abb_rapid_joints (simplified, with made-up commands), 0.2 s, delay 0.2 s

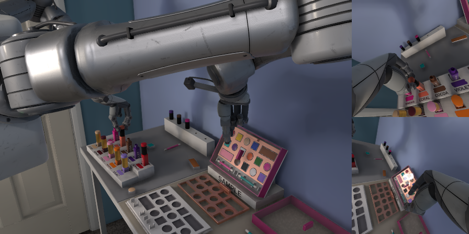R joints 86 86 -93 122 -110 40 -137, 524 -259 250, 0 0 -100, 92 39 -1, 14, tips 15 30 134, 16 72 136, 7 47 80, -11 43 71. L joints 91 62 -115 123 -146 56 -72, 526 235 117, 0 1 -100, -100 -3 0, 10, tips 16 -38 134, 25 -66 135, 6 -62 135, -11 -47 60. Torso joints 792. Camera -79 -683 614, 64 66 -39, 71 -71 -3
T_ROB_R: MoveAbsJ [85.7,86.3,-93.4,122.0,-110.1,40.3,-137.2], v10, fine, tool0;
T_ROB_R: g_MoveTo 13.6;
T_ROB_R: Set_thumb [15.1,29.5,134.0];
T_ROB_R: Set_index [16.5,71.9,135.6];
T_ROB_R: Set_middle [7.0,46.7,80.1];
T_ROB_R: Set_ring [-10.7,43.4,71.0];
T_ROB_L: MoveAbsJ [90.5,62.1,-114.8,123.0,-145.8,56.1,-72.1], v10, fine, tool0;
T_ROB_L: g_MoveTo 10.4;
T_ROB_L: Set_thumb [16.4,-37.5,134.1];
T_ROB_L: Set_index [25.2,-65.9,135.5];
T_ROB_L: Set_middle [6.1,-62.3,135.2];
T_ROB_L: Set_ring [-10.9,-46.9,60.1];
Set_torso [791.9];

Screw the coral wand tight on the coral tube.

T_ROB_R: MoveAbsJ [85.7,86.4,-93.4,121.8,-109.9,40.2,-137.5], v10, fine, tool0;
T_ROB_R: g_MoveTo 13.4;
T_ROB_R: Set_thumb [14.6,29.2,134.0];
T_ROB_R: Set_index [16.1,71.3,135.6];
T_ROB_R: Set_middle [6.9,46.6,79.7];
T_ROB_R: Set_ring [-10.7,43.5,70.7];
T_ROB_L: MoveAbsJ [100.0,63.7,-131.8,111.8,-142.9,7.0,-116.0], v400, fine, tool0;
T_ROB_L: g_MoveTo 0.0;
T_ROB_L: Set_thumb [15.4,-53.2,128.1];
T_ROB_L: Set_index [24.3,-57.1,132.9];
T_ROB_L: Set_middle [6.1,-55.7,132.9];
T_ROB_L: Set_ring [-10.9,-46.3,60.2];
